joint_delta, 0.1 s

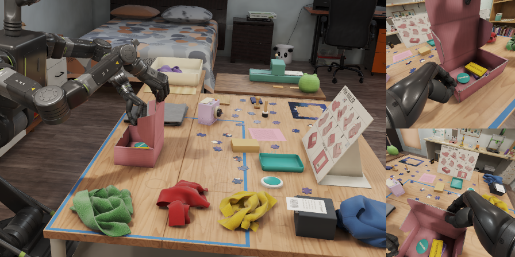R joints 83 31 -59 92 61 -72 65, 601 -49 1009, 1 47 -88, 100 -1 1, 1, tips 15 37 125, 21 53 126, 4 53 126, -13 52 122, -28 53 109. L joints 75 59 -91 118 41 -30 76, 468 111 825, 1 -51 -86, -96 22 -15, 0, tips 13 -41 120, 23 -49 125, 4 -50 125, -13 -51 122, -28 -53 109. Torso joints 229. Base. Camera 883 -1673 1523, -9 93 -37, 99 11 4

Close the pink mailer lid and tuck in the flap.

R501499500498500500499499t503526487i499488493m501492495r501495498l500496501 L493494496494494494501501t500500499i500497501m500501500r500500500l500499500 B500500500
